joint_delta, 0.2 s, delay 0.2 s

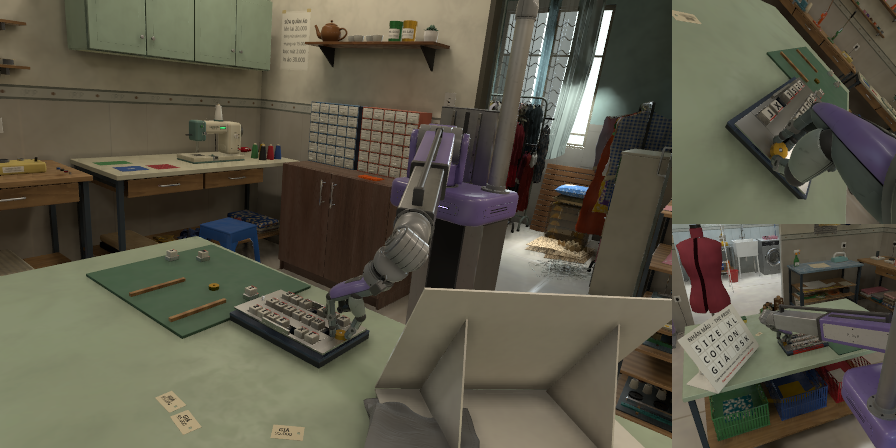R joints -31 79 255 -36 -89 107, 719 270 46, 0 0 -100, 30 -95 0, 14, tips 15 33 121, 26 61 123, 5 62 122, -8 29 65, -17 31 57. Torso joints 668. Base. Camera 1354 862 518, -68 -68 -27, -72 69 8

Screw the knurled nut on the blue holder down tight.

R500498491492526467501t499500500i500501500m500500500r500500500l501500501 B500500500
